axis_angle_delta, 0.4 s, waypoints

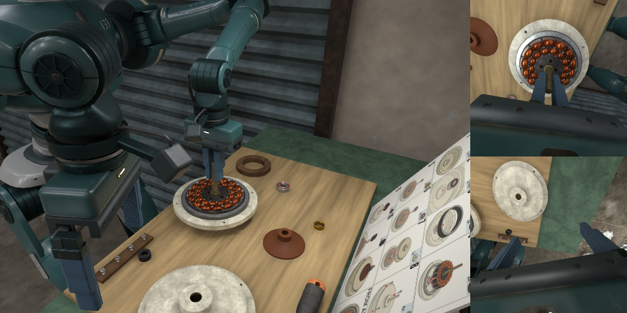R 503 -294 1039, -1 -1 -100, 43 -90 0, 110. L 412 40 933, 1 1 -100, -100 -1 -1, 12. Base. Camera 760 -464 1318, -44 75 -49, 86 51 0

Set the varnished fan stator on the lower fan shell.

right position: -0.1 0.0 0.0
left position: 0.0 0.0 0.1; gripper: 0.0
